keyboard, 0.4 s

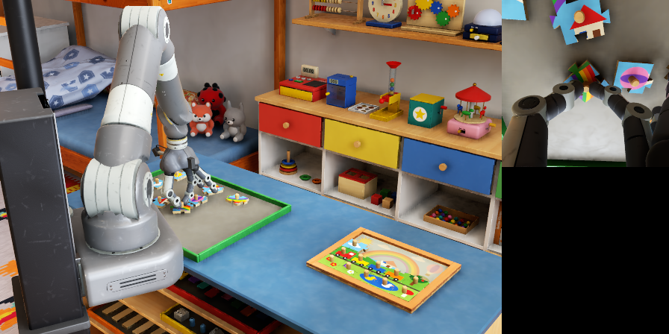R -223 804 1644, 0 100 0, 66 0 75, 6, tips 0 -15 176, 30 114 166, 0 15 178, -30 113 166. Base. Camera 845, -1 39 92, 100 2 0

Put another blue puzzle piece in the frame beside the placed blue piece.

> r25 x6 index 0 -5 3 ring 0 -10 6
